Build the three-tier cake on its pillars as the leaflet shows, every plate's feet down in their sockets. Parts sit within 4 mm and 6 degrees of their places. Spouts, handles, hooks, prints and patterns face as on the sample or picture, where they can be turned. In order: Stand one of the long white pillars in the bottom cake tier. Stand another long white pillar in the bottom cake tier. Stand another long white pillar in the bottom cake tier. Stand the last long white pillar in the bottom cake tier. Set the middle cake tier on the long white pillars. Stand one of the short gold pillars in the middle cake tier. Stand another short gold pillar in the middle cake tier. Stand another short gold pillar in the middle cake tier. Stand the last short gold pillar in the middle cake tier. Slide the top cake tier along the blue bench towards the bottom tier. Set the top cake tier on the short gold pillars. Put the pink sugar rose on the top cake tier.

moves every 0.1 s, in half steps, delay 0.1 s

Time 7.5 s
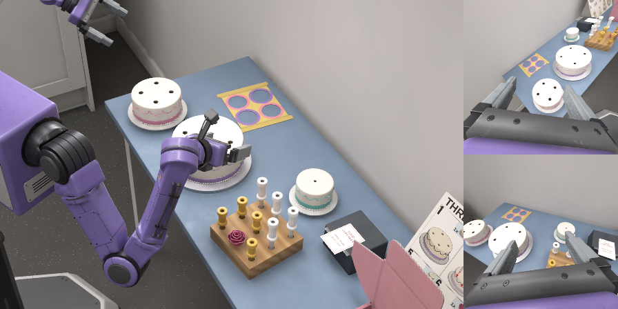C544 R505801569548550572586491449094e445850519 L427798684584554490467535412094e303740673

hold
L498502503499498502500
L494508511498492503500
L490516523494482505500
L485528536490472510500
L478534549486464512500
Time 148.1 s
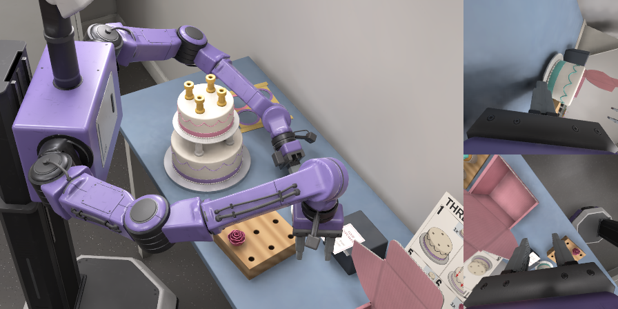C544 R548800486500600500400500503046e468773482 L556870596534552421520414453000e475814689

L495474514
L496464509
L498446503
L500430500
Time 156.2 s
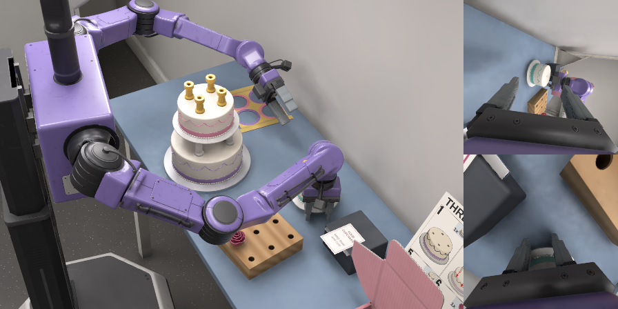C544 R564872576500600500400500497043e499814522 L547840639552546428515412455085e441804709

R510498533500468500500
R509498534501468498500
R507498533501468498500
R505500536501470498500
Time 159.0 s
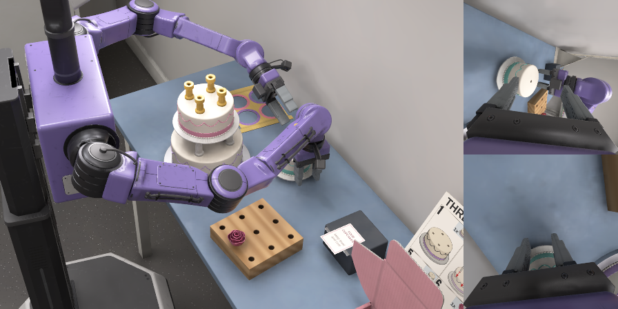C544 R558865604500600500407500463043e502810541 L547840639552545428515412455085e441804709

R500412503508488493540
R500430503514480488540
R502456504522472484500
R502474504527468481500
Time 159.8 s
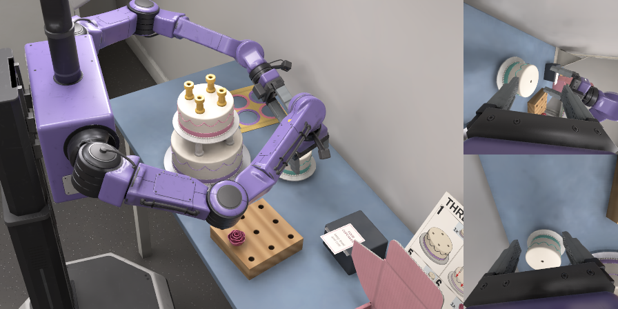C544 R558849605512597522421523443084e502808528 L547840639552545428515412455085e441804709

R500488507530464477500
R500488507529464479500
R500488507529464479500
R500488507528464476500
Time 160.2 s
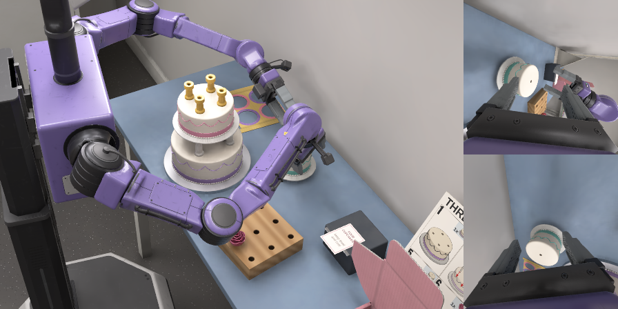C544 R559848606518590539438542434084e499814520 L547840639552545428515412455085e441804709

R497486508528464476500e480518457
R497486508530464477500e482506454
R496486505529464479500e484504458
R495486506529464479500e485504464
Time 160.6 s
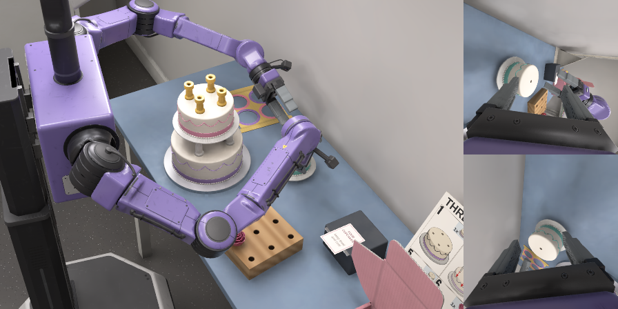C544 R558845608519580557458559431084e496817513 L547840639552545428515412455085e441804709

R495488506529464479500e484506468
R495486506530464477500e487500470
R495486506530464477500e489498474
R495486504530464477500
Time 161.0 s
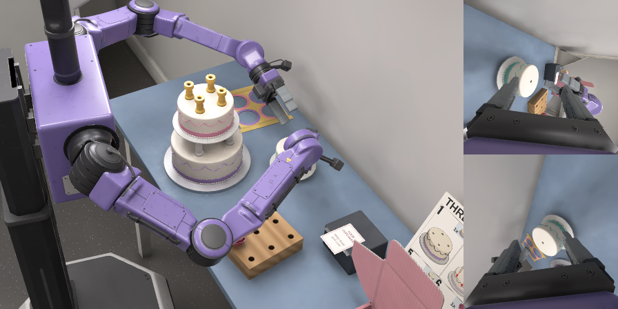C544 R557843609515568572479573435084e494817508 L547840639552545428515412455085e441804709

R495486504530464477500e492504487
R495486504529466479500e493508492
R495486504526468479500e496508499
R495488504523472483500e498508503
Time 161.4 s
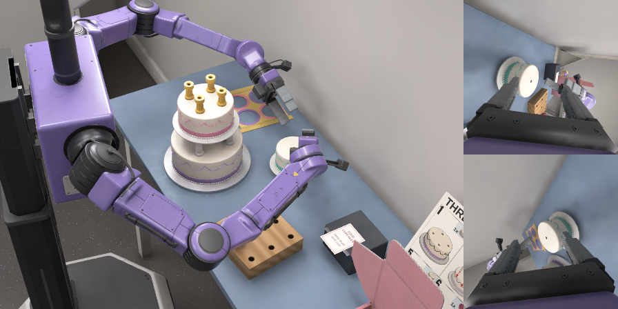C544 R557841609508554584501584445084e492818505 L547840639552546428515412455085e441804709

R495490504518478486500e500502503
R496494502513484490500e502498501
R497496500
hold
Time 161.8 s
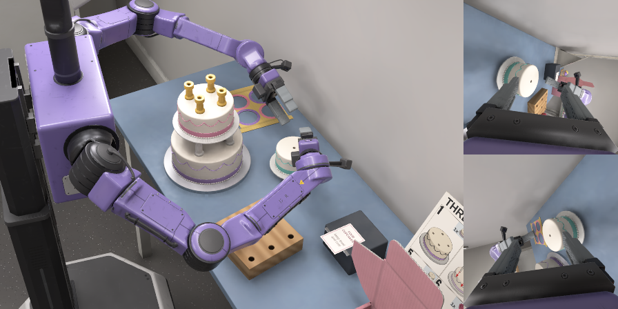C544 R556840610501546589513588455084e492818505 L547840639552546428515412455085e441804709

hold
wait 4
R499514502 L498514499
R499530504498500499500 L500530497
R500562507496500499500 L500560493
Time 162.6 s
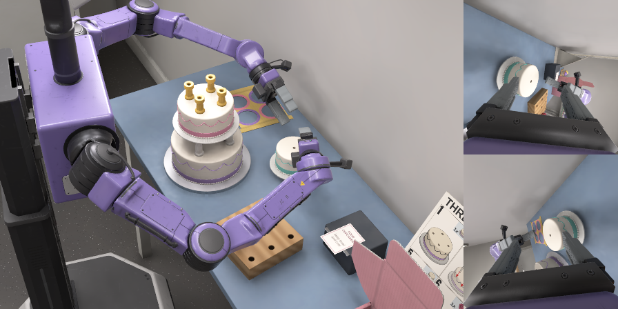C544 R556840610500545589514588455084e492818505 L547840639552546428515412455085e441804709

R500584510494500498500 L503582492
R498596509 L502594491
R497590510496500499500 L503588492
R498572506 L499570494
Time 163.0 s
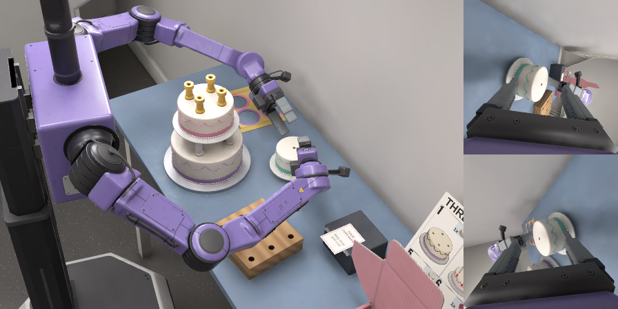C544 R556851611501547588515587453084e492822508 L547851638552545428515412455085e441810707

R498550503 L499550494
R498534503 L500532497
R496522505 L501520496
R497512508 L503512492
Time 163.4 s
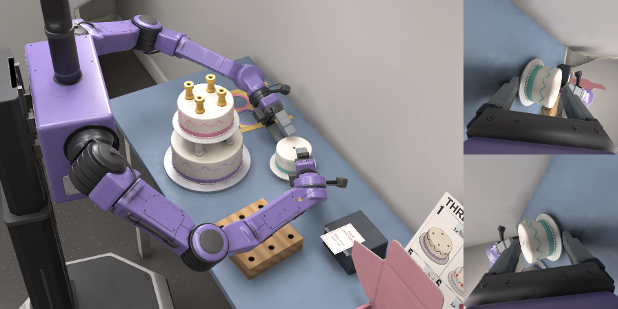C544 R555861612501548588515587452084e491825510 L547861637552545428515412455085e442815704

R497504510 L503506490
R496504512 L503502490
R495502514 L504502491
R496500512 L503498492498500499500
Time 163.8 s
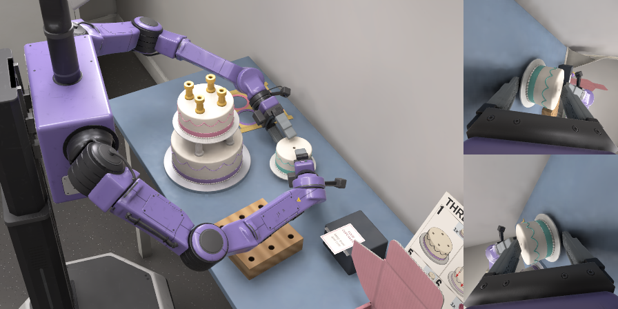C544 R555862613501548587515586452084e491825511 L547862636552546428515412455085e442816703

R496498512 L503494492497500498500
R498498513 L503492492
R497496510 L503490492
R498490509509500502500 L503492492500500500500
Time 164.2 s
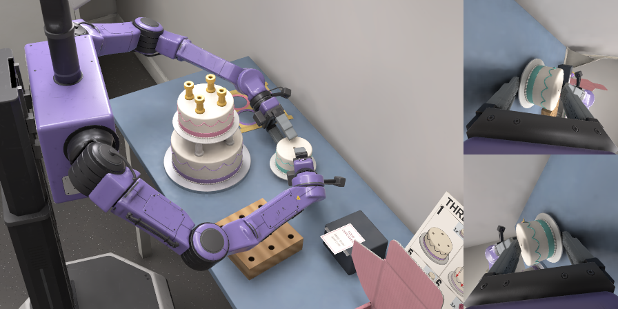C544 R555862614501549587515586452084e491825511 L548861635553545428515412455086e443816703

R499482504513500502500 L502496494504500501500
R500478500516500505500 L502500494508500503500
R500476497516500505500 L500498493510502503500
R498480499
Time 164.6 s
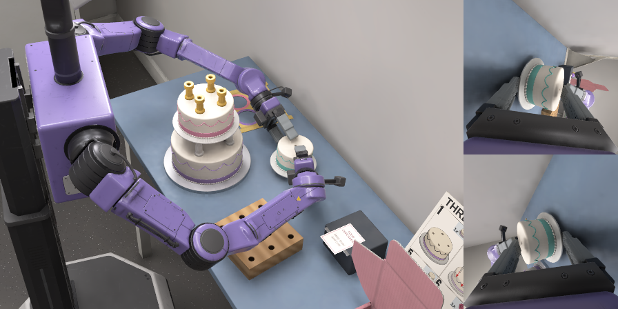C544 R555860614500545589514588455085e491826511 L548861635552547429515413454086e443815703

R498486503 L500496493
R498488506 L502494491
R498488506 L502490491
R498486506498500499500 L500484493496500499500
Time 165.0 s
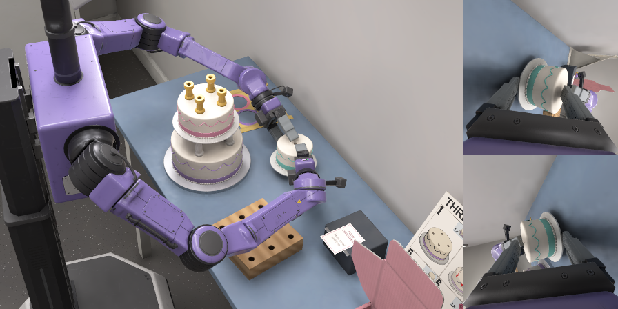C544 R555859614500541591513590459085e490827511 L549861634551550430516415451086e445813703

R498486506497500498500 L498478496494500498500
R498486506494500498500 L498472499492500497500
R496488505494500498500 L499470502491500496500
R498490503
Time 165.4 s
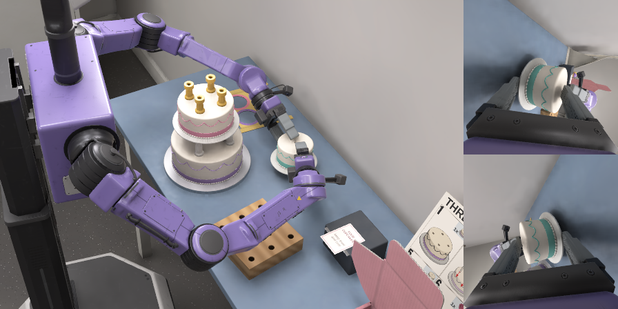C544 R555857615500543590513589457085e491825511 L549859634552548429516414452086e444813703

L498486499
hold
hold
hold
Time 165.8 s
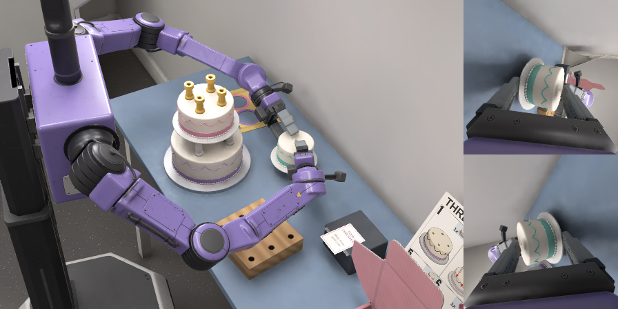C544 R555856615501545589514588455085e491824510 L548856634552546428515412455086e443813704

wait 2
R499486502 L498486499
R499472502 L498472499497500500500
R498442499509498502500 L499444502491500498500
R500414497516498505500 L498416503484500495500
R500384493522500507500 L498386503479500491500
